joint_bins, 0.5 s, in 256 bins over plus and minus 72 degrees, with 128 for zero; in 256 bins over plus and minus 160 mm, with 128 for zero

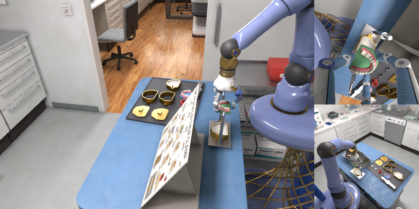R joints -47 7 -18 120 2 53 27, 372 176 166, 1 -1 -100, 100 0 1, 58, tips 0 -40 146, 31 17 146, -31 18 146. Torso joints 571. Base. Camera 437 1065 779, 19 -80 -57, -98 -21 -4

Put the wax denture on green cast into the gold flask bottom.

128 146 126 137 140 102 117 77 128 128 128 128 128 128 128 129 128 128 128 128 128
